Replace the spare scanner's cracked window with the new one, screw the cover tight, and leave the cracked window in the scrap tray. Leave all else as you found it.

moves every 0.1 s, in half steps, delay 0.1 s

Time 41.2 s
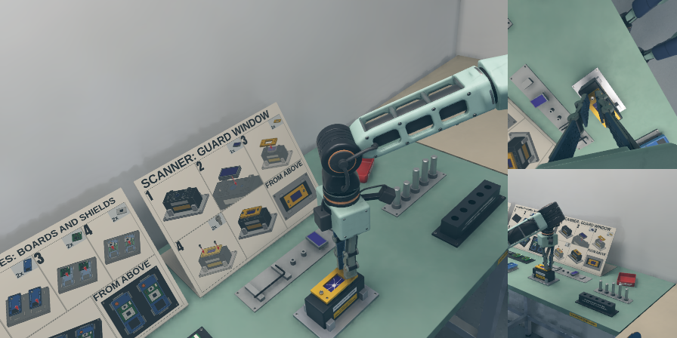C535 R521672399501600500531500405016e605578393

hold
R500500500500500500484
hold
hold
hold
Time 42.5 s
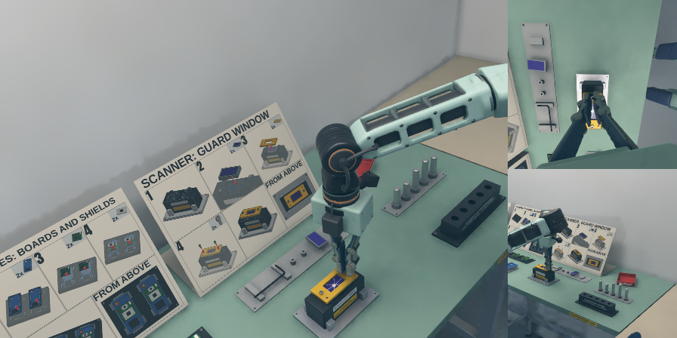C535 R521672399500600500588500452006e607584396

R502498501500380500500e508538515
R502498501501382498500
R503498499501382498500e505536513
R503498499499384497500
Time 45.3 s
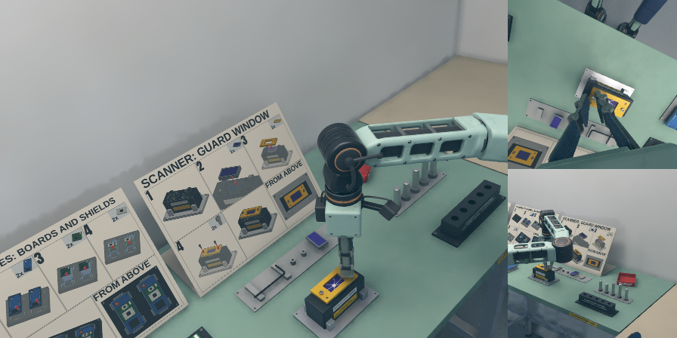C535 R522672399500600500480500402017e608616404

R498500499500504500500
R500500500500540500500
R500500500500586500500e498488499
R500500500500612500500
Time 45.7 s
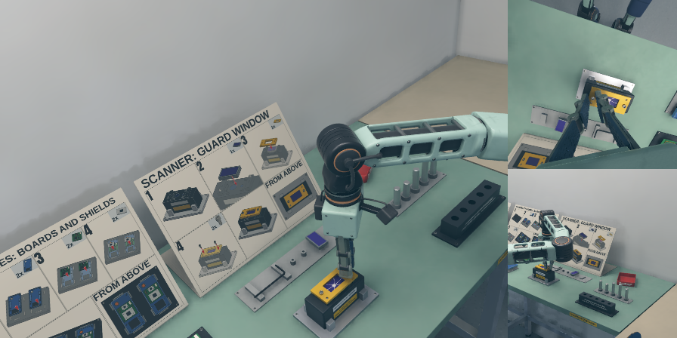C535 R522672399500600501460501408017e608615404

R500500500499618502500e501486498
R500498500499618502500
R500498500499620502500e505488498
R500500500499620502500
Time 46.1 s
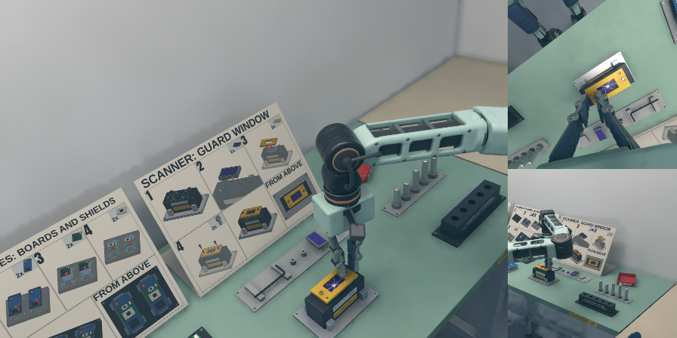C535 R522672399501600500404501473017e608612404

R500502500499618502500e503484497
R500500500502616501500
R498500499501616503500e502482496
R500500500499620502500
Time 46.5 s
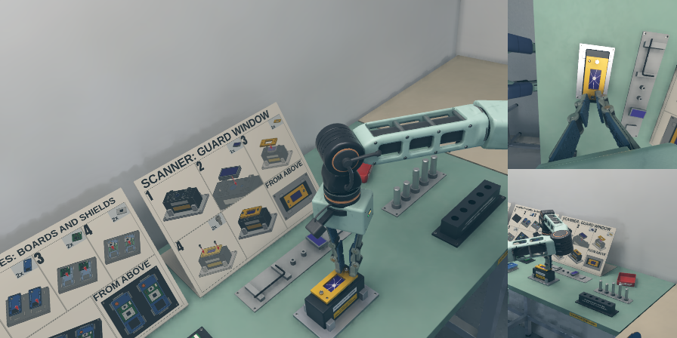C535 R521672399501600501417500557017e609608403

R500500500499620502500e503476495
R500498500500618500500e500478496
R500500500499616502500
R500500500501618503500e499474493
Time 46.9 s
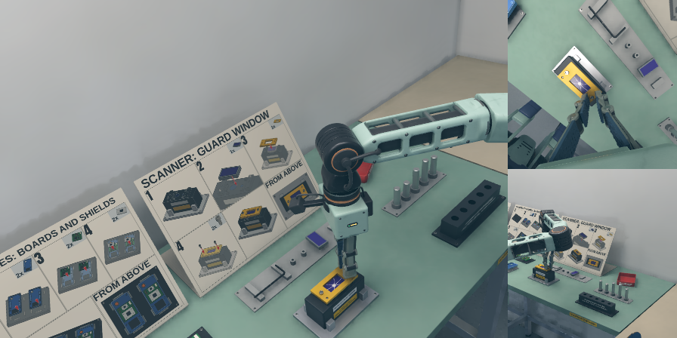C535 R521672399501600500492500600017e609603402

R500500500502620501500
R500500500500618500500e499474493
R500500500499616502500
R500500500499620502500e502470490
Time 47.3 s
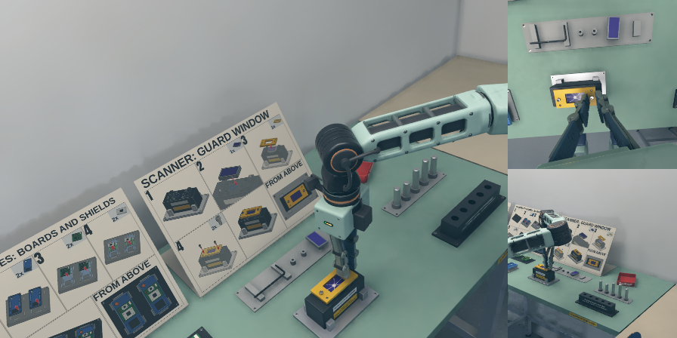C535 R521672399501600500572500569017e609597401

R500500500499620502500
R500500500500618500500e497466488
R500500500500618500500
R500500500502618501500e493466486
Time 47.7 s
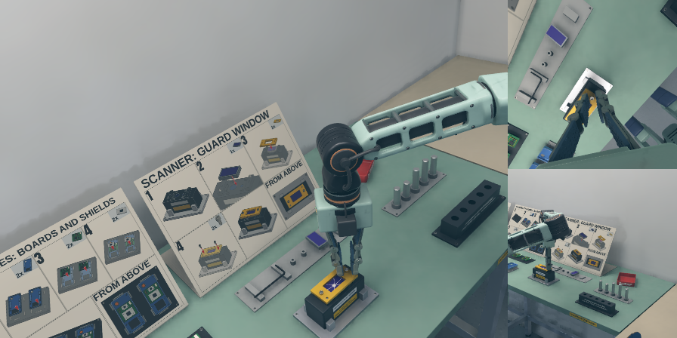C535 R521672399500600500599500488017e608590398

R500498500502618501500
R500500500499616502500e492464483
R498500499499616502500
R500500500500580500500e492476488
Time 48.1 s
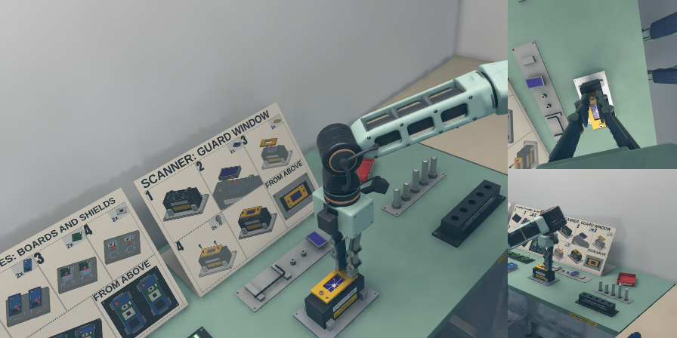C535 R521672399500600500554500416017e607581395

R500498500500532500500
hold
R500500500
R500500500500500500484
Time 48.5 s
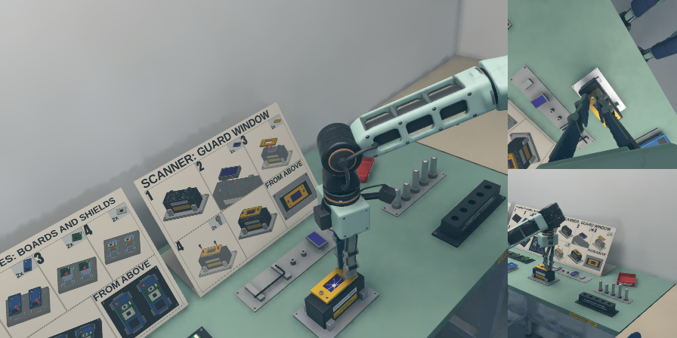C535 R521672399500600500531500405017e606578393

hold
R500500500
hold
hold
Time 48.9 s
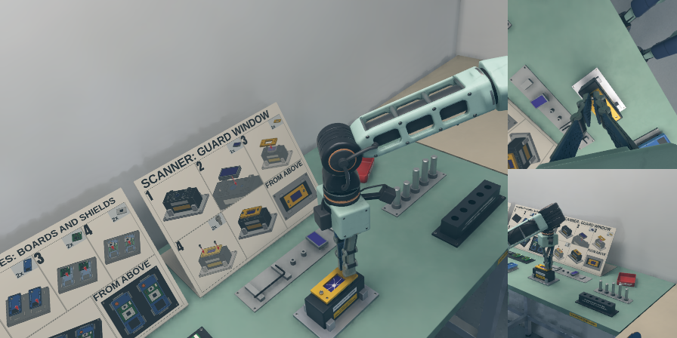C535 R521672399500600500531500405008e606578393

hold
R500500500500496500500
R500500500500460500500
R500500500500412500500e508530515
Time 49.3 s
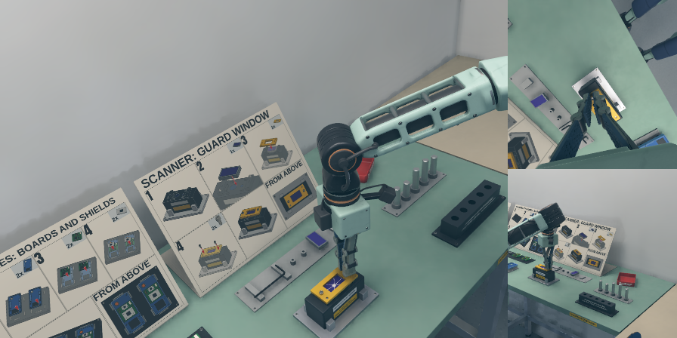C535 R521672399500600500535500406007e606578393

R500500500500388500500
R500500500500384500500e509540519
R500500500501382498500
R501500498501382498500e506540516
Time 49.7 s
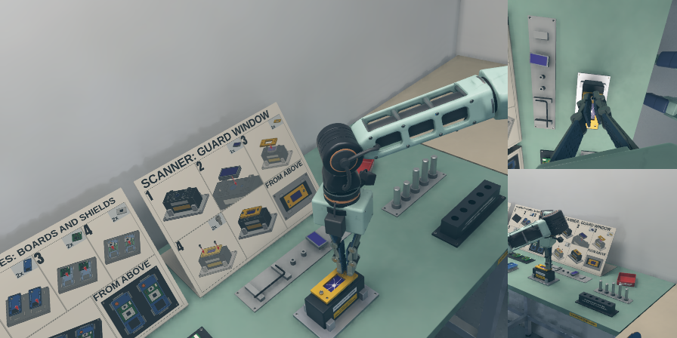C535 R521672399500600500593500463007e608585396

R501500498499384497500
R501500498498382499500e505538513
R503500499498382499500
R503500499498382499500e504534511
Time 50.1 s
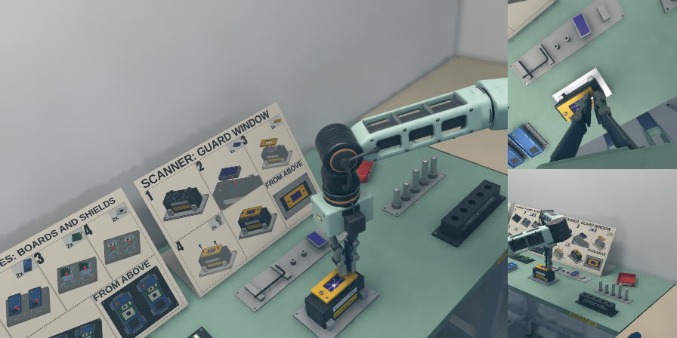C535 R521672399500600500588500548007e608593400

R503500499501382498500
R503500499501382498500e500532509
R503500499499384497500
R504500500499384497500e499526506
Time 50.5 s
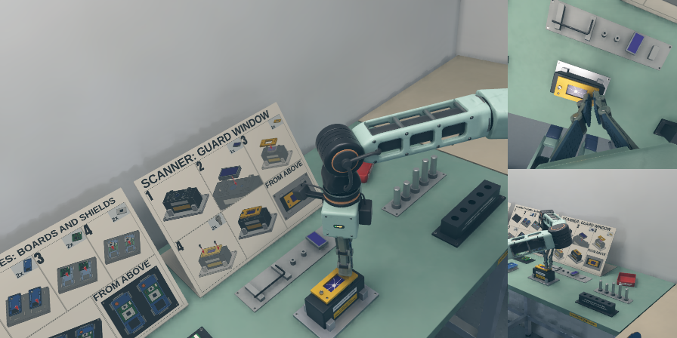C535 R521672399500600501519500598007e609600402

R504500500499380497500
R504500502501380498500e497526505
R504500502501384498500
R504500502501382498500e500524504
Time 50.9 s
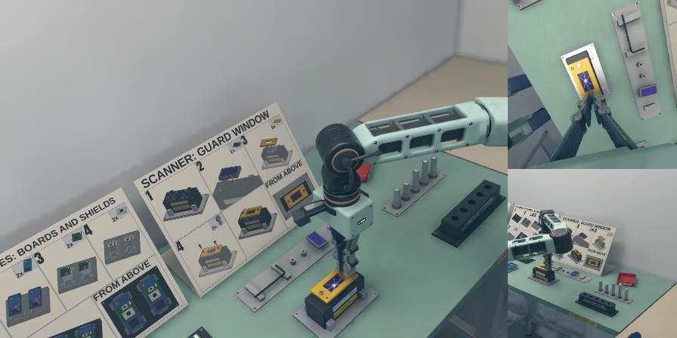C535 R521672399500600500436500577007e609606403

R504500502501380498500
R504500502501382498500e498522504
R504500502502384496500
R502500501502380496500e494520504
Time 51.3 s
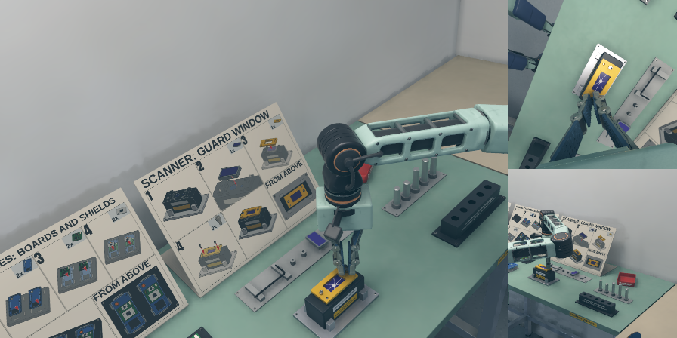C535 R521672399499600500400499499007e609610404

R502500501502380496500
R502500501499382497500
R502500501499384497500e501486498
R502500501501386498500
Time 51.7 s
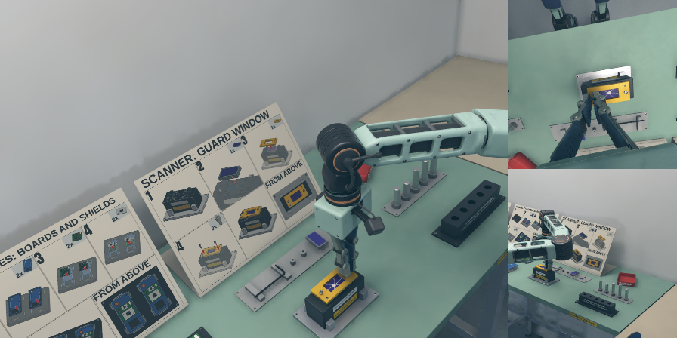C535 R521672399500600500438500422007e608613404

R502500501501420498500
R500500500501466498500
hold
hold
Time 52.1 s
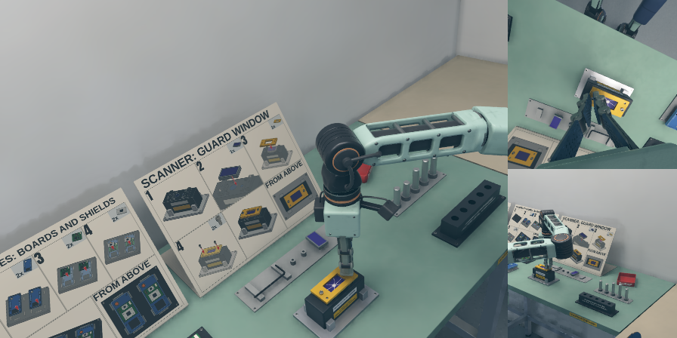C535 R521672399500600500480500402007e608612404

R500500500500500500514
R500500500500500500509
hold
hold
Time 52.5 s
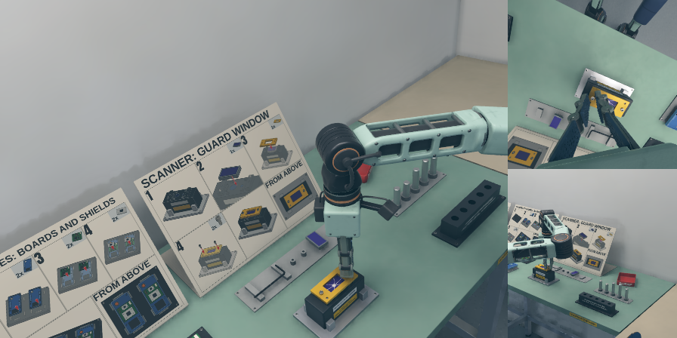C535 R521672399500600500480500402016e608612404

R500500500500518500500
R500500500500564500500e503494499
R500500500499602502500
R500500500499618502500e503484497
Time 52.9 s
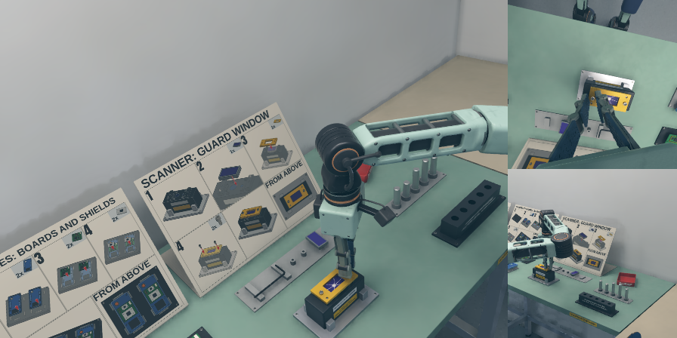C535 R521672399501600500450500413016e608611404

R502498501502618501500
R500500500502620501500e502478496
R500500500499618502500
R500500500499618502500e504480495
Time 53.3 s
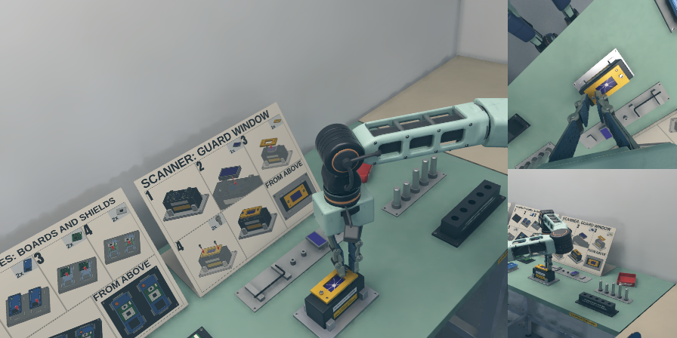C535 R522672399501600500401501484016e609606403

R500500500499618502500
R498500499499618502500e501476494
R500500500502618501500
R500500500502616501500e501474494
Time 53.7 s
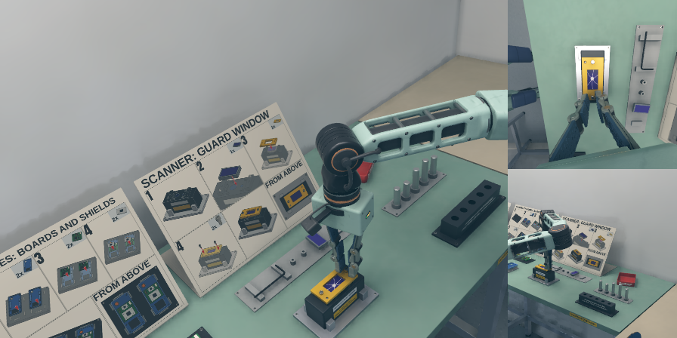C535 R521672399500600500425500566016e609601402

R500500500499616502500
R499500502499618502500e500472491
R500500500499620502500
R500498500502618501500e499468488
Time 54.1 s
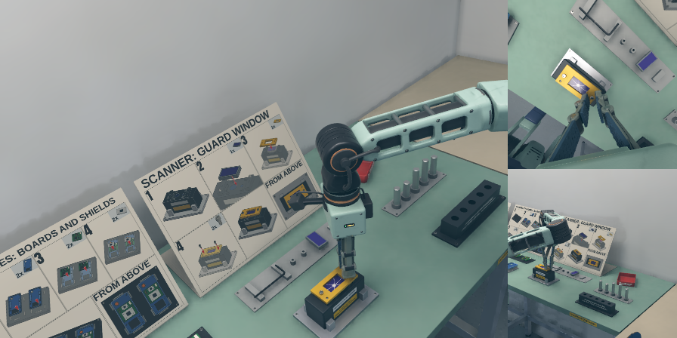C535 R521672399500600500504500600016e609595400

R502498501502618501500
R500500500499618502500e495466487
R500500500499616502500
R500500500500618500500e492462483
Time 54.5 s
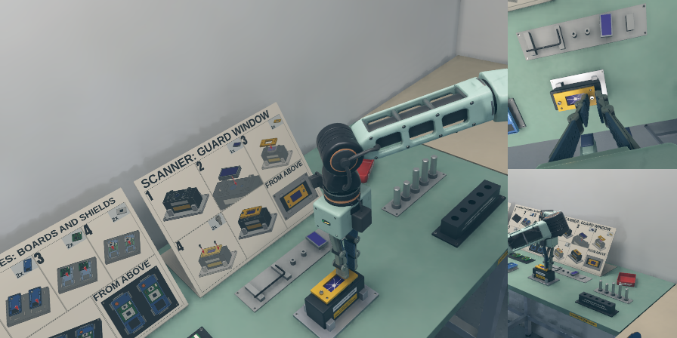C535 R521672399500600500580500560016e608587397

R499500497500618500500
R498500499502620501500e489464482
R500500500502616501500
R502500501499618502500
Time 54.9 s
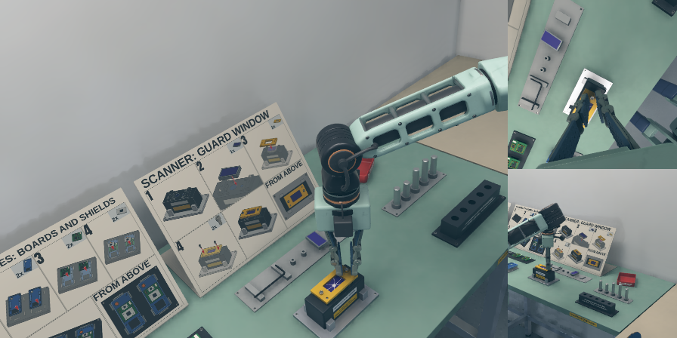C535 R521672399501600500597499476016e605579393

R500500500499618502500e487460476
R500500500500616500500
R500500500500598500500e484468477
R500498500500556500500
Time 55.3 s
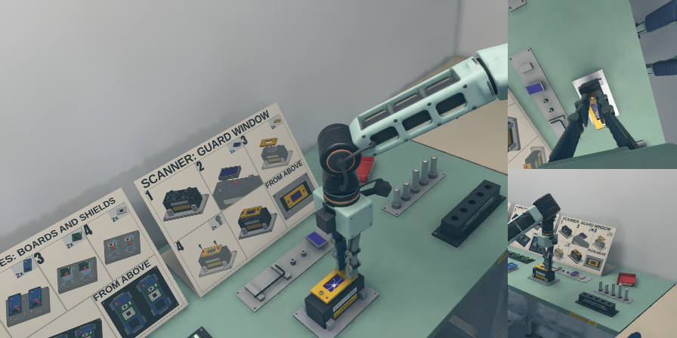C535 R521672399501600500545500411016e602570388

hold
hold
hold
R500500500500500500484
hold
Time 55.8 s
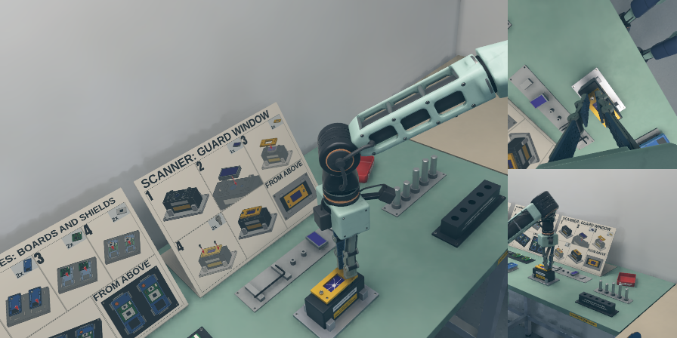C535 R521672399501600500531500405016e601568386

hold
hold
hold
hold
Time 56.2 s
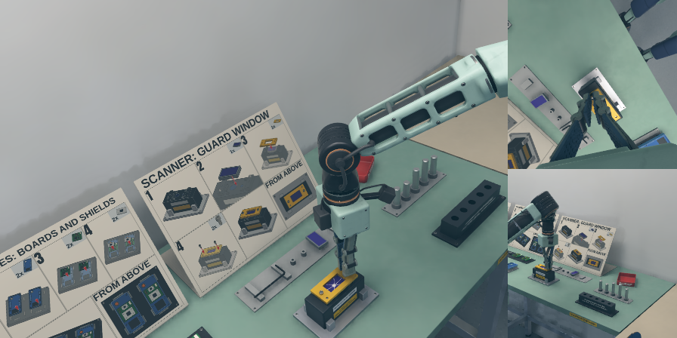C535 R521672399500600500531500405007e601568386

R500500500500482500500
R500500500500436500500
R500500500500398500500e519536526
R500500500500384500500
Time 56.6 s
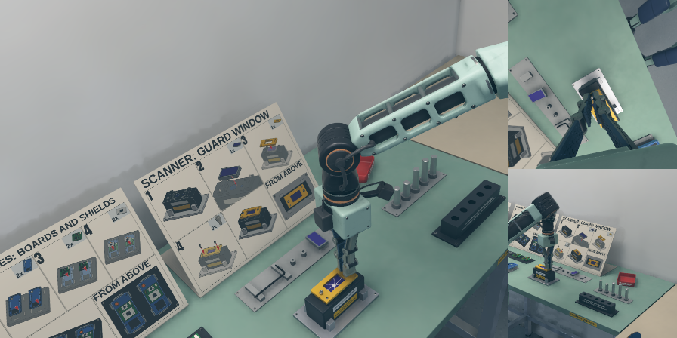C535 R521672399501600500550500413006e602569387

R500500500500384500500e519544526
R500500500498384499500
R500500500498382499500e513544524
R503498499500384500500
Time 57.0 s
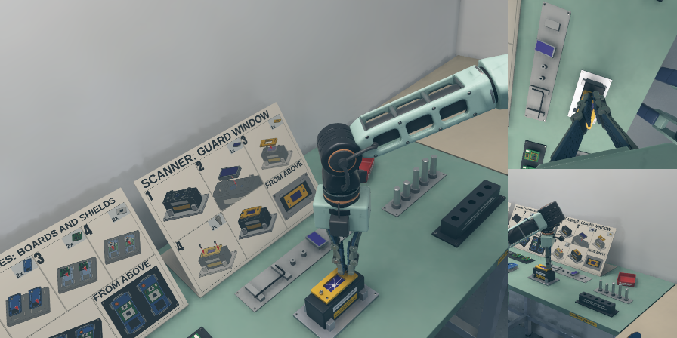C535 R521672399500600500598500482006e605578393

R503498499500386500500e511540518
R503498499501384498500
R503498499499384497500e506538516
R502498501499386497500
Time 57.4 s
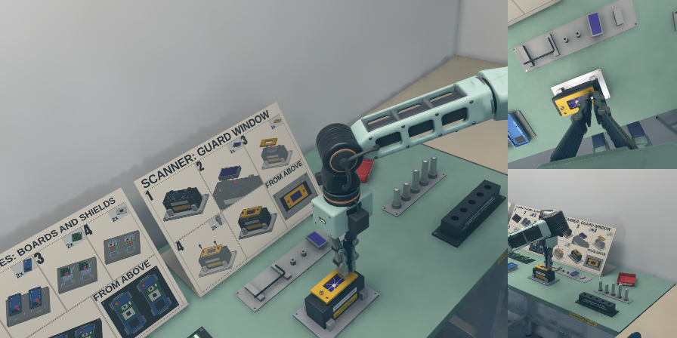C535 R521672399500600501576500564006e608587397

R502500501499386497500e505536513
R502500501500384500500
R502502501500384500500e504534511
R502500501501384498500
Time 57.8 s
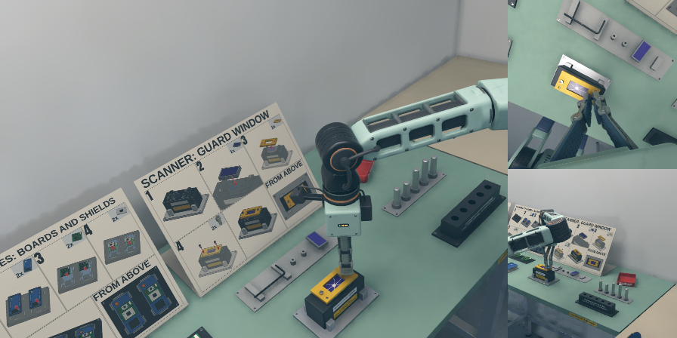C535 R521672399500600500501500600006e609594400

R502500501501402498500e501526507
R502500501501446498500
hold
hold
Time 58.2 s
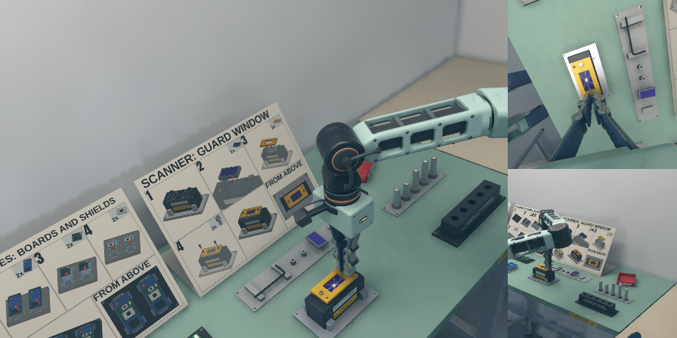C535 R521672399500600500439500579006e609600401

R502502501500500500514
R502502501500500500510
R502500501
hold
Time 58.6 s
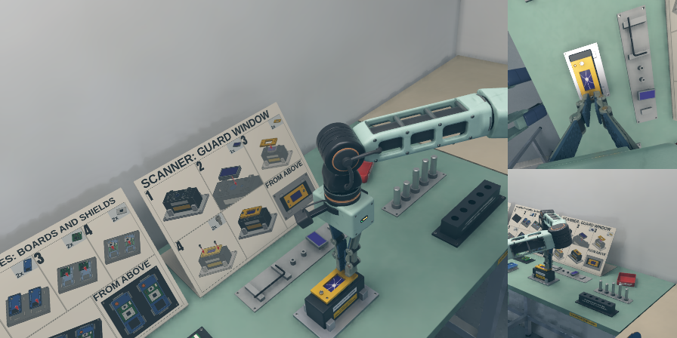C535 R521672399500600500437500578016e609600401

hold
R500492500
R500480500500502500504
R498478499500522500500
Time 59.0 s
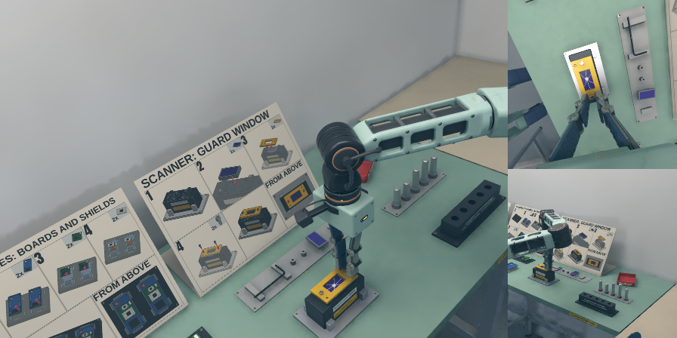C535 R521671399500600500438500578017e609599401

R496484498500548500500
R494488495500572500500e492476494
R491488491500592500500e488472492
R487488490499600502500e487466490
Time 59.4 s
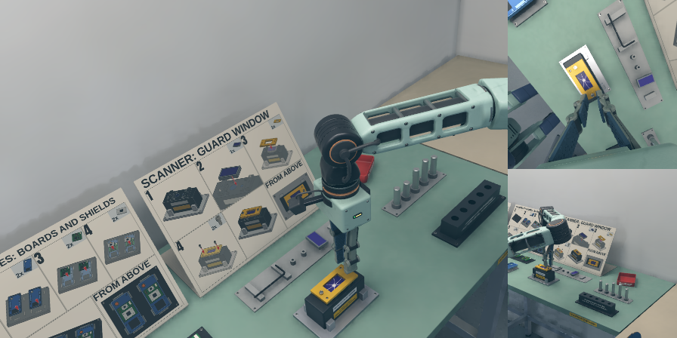C535 R521667399500600500466500594021e608594400

R484492486499604502500e484464488
R484494486499604502500e483462485
R484496486500602500500e481462484
R484498486502604501500e479462484
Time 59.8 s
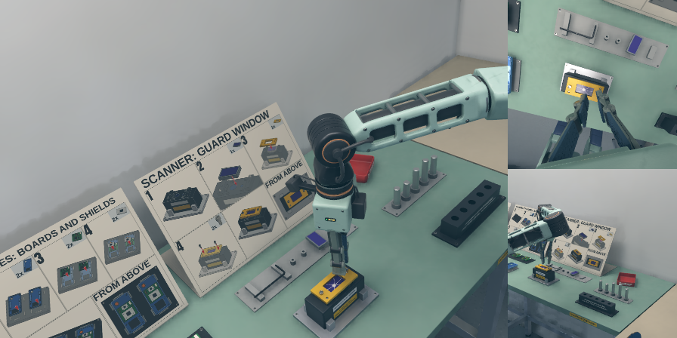C535 R518665396500600500541500591021e605587397

R483500485502604501500e479464484
R484500486499604502500e480462482
R484500486499604502500e479462479
R484500486499602502500e477464478
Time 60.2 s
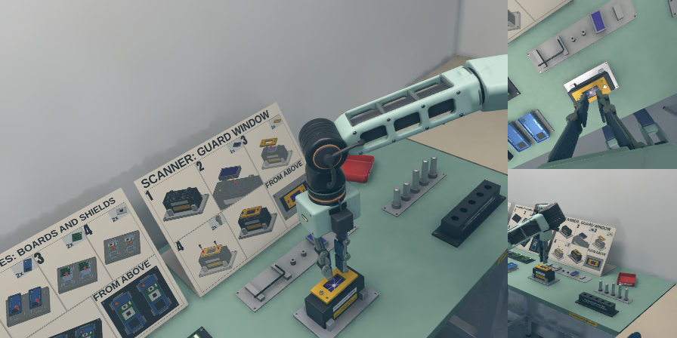C535 R514665393501600500593499536021e600578394

R483502485500602500500e475464477
R482502487502604501500e472462474
R484504488502604501500e472464474
R486504487499602502500e473466472
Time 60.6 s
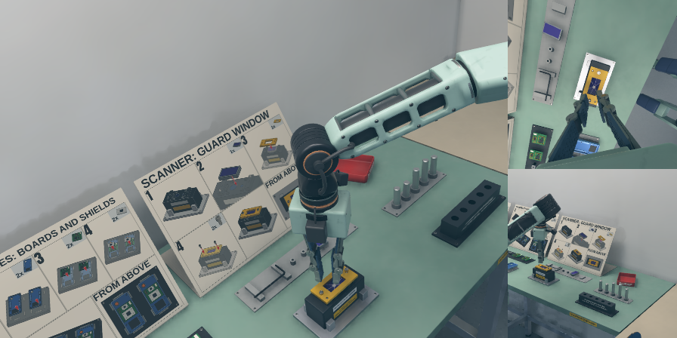C535 R510666390501600500592500461021e594570389

R485506489499598502500e475468473
R489506490500578500500e479478479
R494506495500552500500
R498504499500526500500
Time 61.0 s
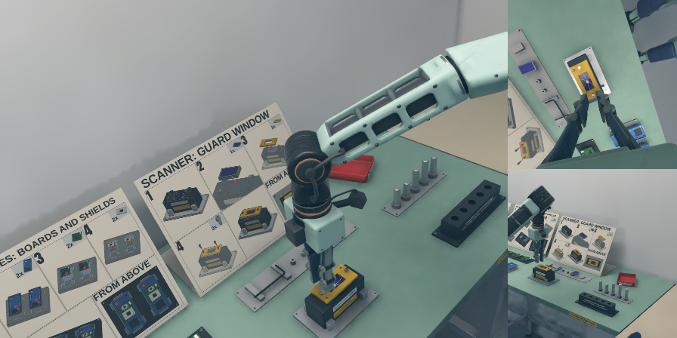C535 R508667388501600500545500411021e589564383

R500500500
R500500500500502500500
hold
R500500500500500500497
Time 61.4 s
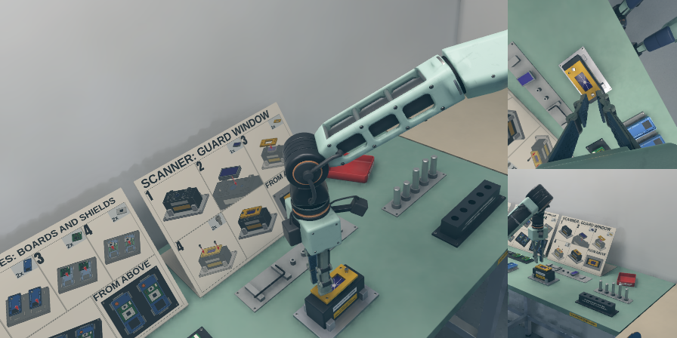C535 R507667388501600500534500406021e588563382

R501506498
R499514497
R498520499
R498520499
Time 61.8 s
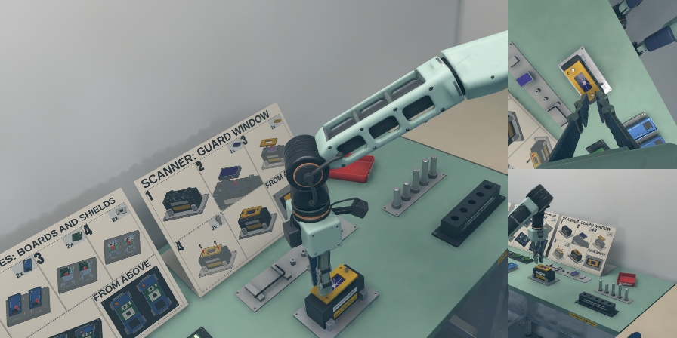C535 R507669387501600500534500406018e587563382

R500516500
R502510501
R500506500
R500502500499500502483
